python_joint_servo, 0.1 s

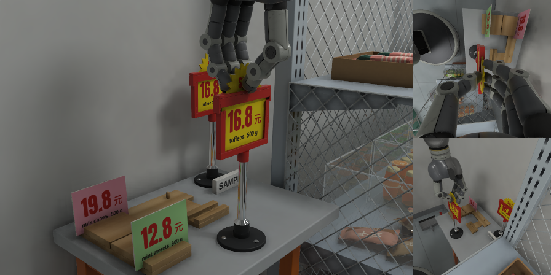R joints -1 -4 -8 92 -32 102 -31, 498 -63 269, 12 -2 -99, 98 -14 12, 0, tips 0 -11 176, 30 9 178, 0 9 178, -30 9 178. Torso joints 521. Base. Camera 167 504 363, 55 -78 -28, -82 -58 0
arm.servo_j([-0.010, -0.062, -0.140, 1.609, -0.564, 1.772, -0.541])
arm.gripper.move(0.000)
arm.move_thumb(0.000, -0.011, 0.176)
arm.move_index(0.030, 0.009, 0.178)
arm.move_middle(0.000, 0.009, 0.178)
arm.move_ring(-0.030, 0.009, 0.178)
torso.move(0.521)
base.move(0.000, 0.000, 0.000)

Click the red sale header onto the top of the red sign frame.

arm.servo_j([-0.010, -0.063, -0.140, 1.618, -0.559, 1.760, -0.535])
arm.move_thumb(0.000, 0.010, 0.165)
arm.move_index(0.030, -0.004, 0.173)
arm.move_middle(0.000, 0.000, 0.174)
arm.move_ring(-0.030, -0.005, 0.172)
